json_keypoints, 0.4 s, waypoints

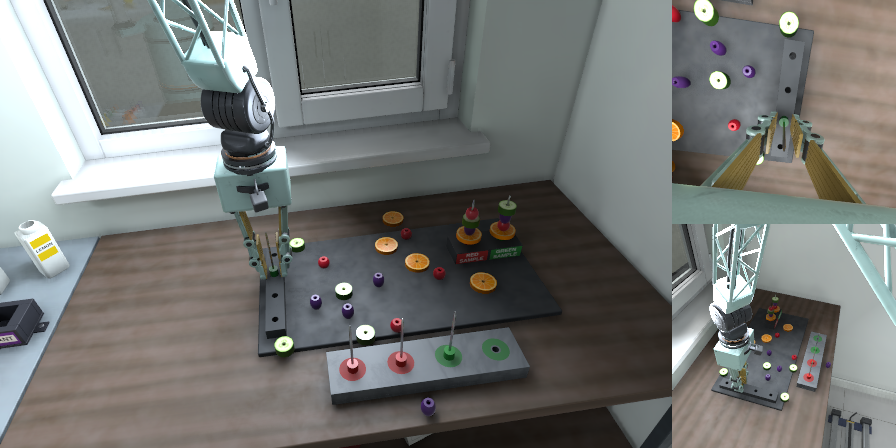R 732 24 62, 0 0 -100, -53 85 0, 28. Base. Camera 218 -412 659, 69 38 -61, 43 -90 -7
{"arm": {"points": [732.3, 23.7, 181.6, 744.9, 3.4, 61.5, 719.2, 44.2, 61.6]}, "base": [0.0, 0.0, 0.000]}

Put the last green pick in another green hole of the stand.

{"arm": {"points": [731.5, 23.7, 182.3, 740.7, 9.7, 62.3, 723.0, 37.8, 62.2]}, "base": [-0.1, 0.2, 0.000]}
